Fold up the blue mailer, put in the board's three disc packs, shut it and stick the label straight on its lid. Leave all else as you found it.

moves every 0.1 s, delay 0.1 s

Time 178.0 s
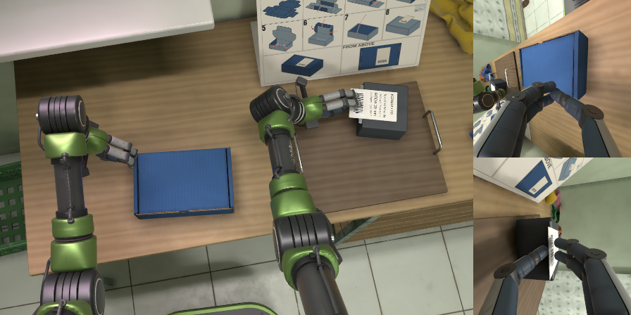C574 R573818373596517525516401504007t500486646i512511647m488510647e533758281 L443803333563576485424564507000t500506644i512497646m488497646e428766255

Rt500506500i500495500m500496500
Rt500505500m500499500
Rt500503498i500498498m500496498
Rt500507496i500494497m500493496
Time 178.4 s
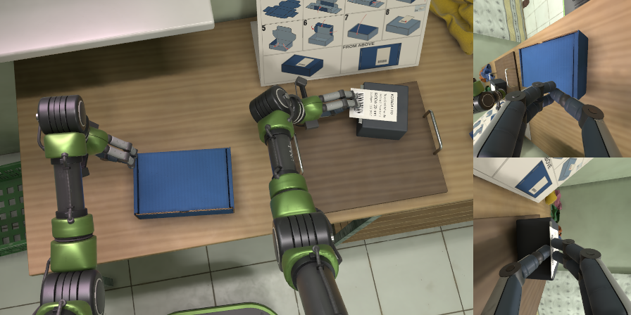C574 R572818373596517525516401504000t500491646i512507647m488506648e533758281 L443803333563576485424564507000t500506644i512497646m488497646e428766255

Rt500510494i500492495m500490495
Ri500493497m500491496
R499497498i500492496
R497493498i500492497m500491496
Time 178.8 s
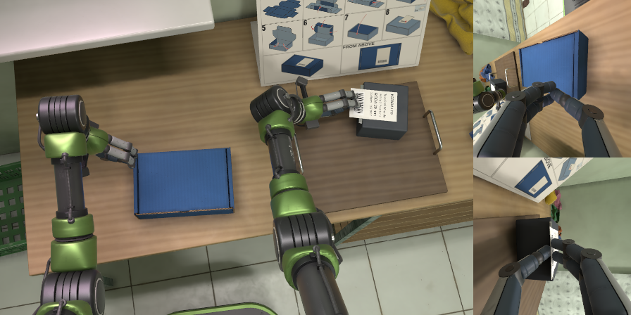C574 R573818373596517524516401504000t500492645i512506646m488505647e533758281 L443803333563576485424564507000t500506644i512497646m488497646e428766255

R495487499t500509496
R494481499
R493475499
R493472499
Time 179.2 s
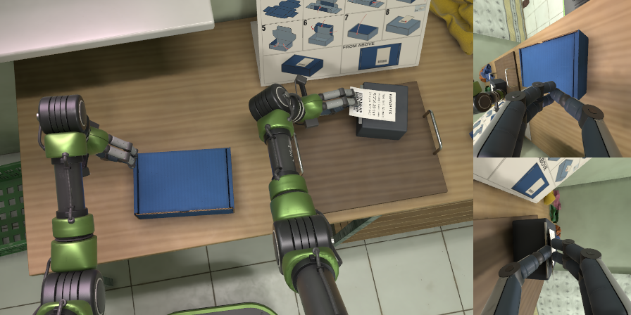C574 R572814373595517525516401504000t500492645i512506646m488505646e533759279 L443803333563576485424564507000t500506644i512497646m488497646e428766255

R492467500
R489461500
R482459496500497501500
R471460490500492502500
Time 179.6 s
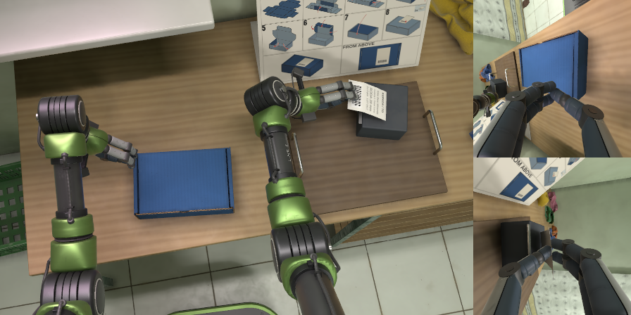C574 R569804373595517525517401504000t500492645i512506646m488505646e532761276 L443803333563576485424564507000t500506644i512497646m488497646e428766255

R460469481499485504500
R452480472499478505500
R448489467499474507500
R446493465500472507500
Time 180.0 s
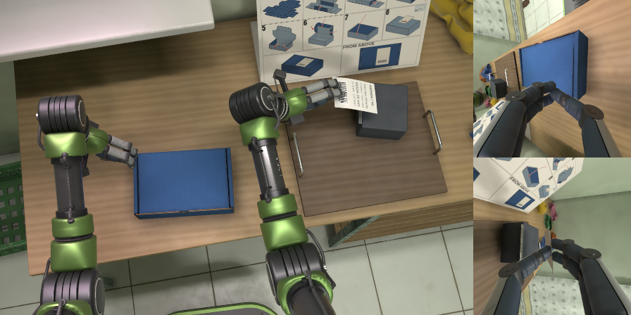C574 R556792369589522539520402508000t500492645i512506646m488505646e531768264 L443803333563576485424564507000t500506644i512497646m488497646e428766255

R446494465499471508500
R446496465499471508500
R446497466498471507500
R446498466497471507500
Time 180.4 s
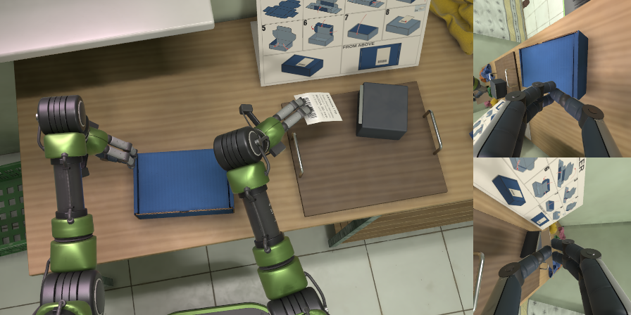C574 R537790357568530566525405517000t500492645i512506646m488505646e533776244 L443802333563576485424564507000t500506644i512497646m488497646e428766255

R446498466496471507500
R446498466495471507500
R446499467495470506500
R446500468495470506500
